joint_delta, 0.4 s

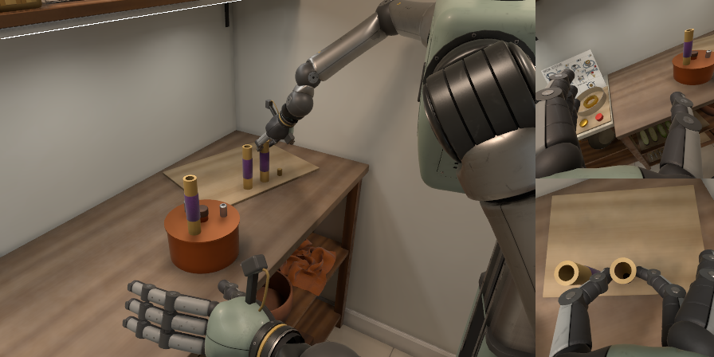R joints 90 67 -122 106 -38 -43 -123, 573 -455 145, 55 -31 -78, -49 -87 0, 26, tips 0 -23 145, 23 97 134, 0 21 146, -23 98 133. L joints -35 10 57 132 -63 12 105, 392 377 307, 91 -38 -16, -41 -82 -39, 126, tips 0 76 145, 23 -74 147, 0 -74 147, -23 -74 147. Torso joints 901. Base. Camera 151 740 722, 29 -83 -48, -94 -33 1

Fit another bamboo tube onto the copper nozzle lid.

R563496519566392502554485t500509497i500492506m500489496r500490507 L500500499499500500499500 B500500500
